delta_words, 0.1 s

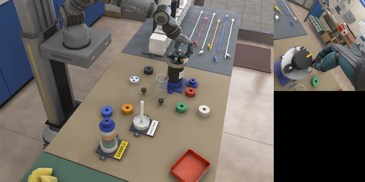R 210 629 963, -2 100 -1, 100 2 -6, 17, tips 12 24 104, 17 54 105, 3 54 105. Base. Camera 830, 1 66 75, 100 -1 0

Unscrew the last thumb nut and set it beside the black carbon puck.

R up 1 near 2 tipaway 1 ccw 30 tipright 1 close 15t501513496i500492498m501494498 B500500500
